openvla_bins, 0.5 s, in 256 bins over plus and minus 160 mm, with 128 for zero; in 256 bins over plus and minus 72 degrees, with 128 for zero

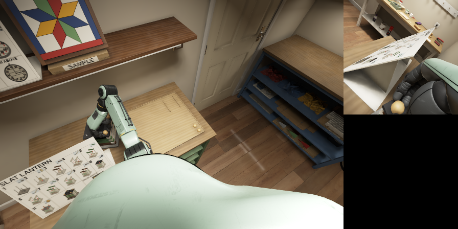R -386 98 830, 0 55 83, -76 54 -36, 22, tips 20 35 148, 31 77 150, 8 77 149, -13 49 79. Base. Camera 936, 0 -55 -83

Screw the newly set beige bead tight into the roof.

128 129 128 128 145 154 3 129 133 126 127 125 127 128 126 127 128 128 126 128 128 128
